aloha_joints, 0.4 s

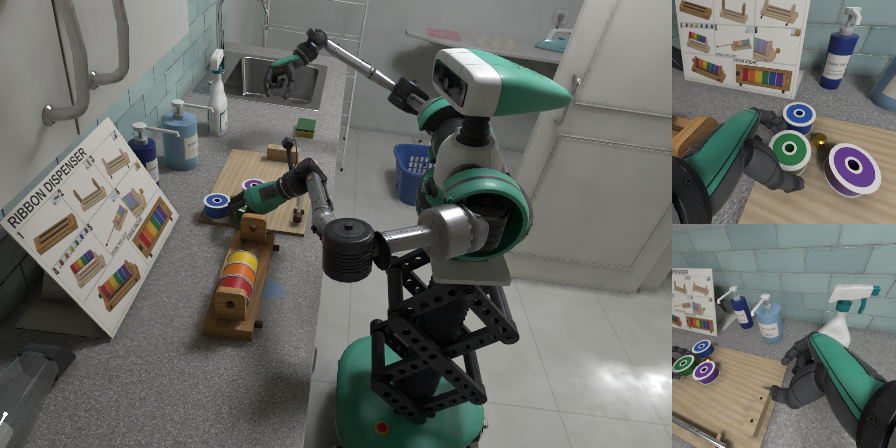R joints 67 73 -36 75 110 -74 10, 553 -412 1113, -1 64 -77, 100 1 0, 22, tips 15 21 125, 15 73 125, 6 43 74, -10 40 66, -21 39 60. L joints 94 31 -96 109 35 -74 134, 558 -14 959, 32 -48 -82, -83 -55 0, 81, tips 15 1 125, 24 -95 125, 6 -95 125, -10 -40 66, -22 -39 60. Torso joints 249. Base. Camera 366 1059 1725, -3 -81 -59, -99 -5 13
[1.632, 0.538, -1.675, 1.903, 0.620, -1.296, 2.344, 0.84, 0.015, 0.001, 0.125, 0.024, -0.095, 0.125, 0.006, -0.095, 0.125, -0.010, -0.040, 0.066, -0.022, -0.039, 0.060, 1.177, 1.267, -0.627, 1.304, 1.927, -1.291, 0.181, 0.23, 0.015, 0.021, 0.125, 0.015, 0.073, 0.125, 0.006, 0.043, 0.074, -0.010, 0.040, 0.066, -0.021, 0.039, 0.060, 0.249, 0.000, 0.000, 0.000]

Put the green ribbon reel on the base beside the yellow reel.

[1.615, 0.537, -1.674, 1.897, 0.604, -1.291, 2.344, 0.85, 0.015, 0.002, 0.125, 0.024, -0.095, 0.125, 0.006, -0.095, 0.125, -0.010, -0.040, 0.066, -0.021, -0.039, 0.060, 1.176, 1.266, -0.627, 1.303, 1.927, -1.291, 0.180, 0.23, 0.015, 0.020, 0.124, 0.015, 0.072, 0.125, 0.006, 0.043, 0.074, -0.010, 0.040, 0.066, -0.021, 0.039, 0.060, 0.250, 0.000, 0.000, 0.000]
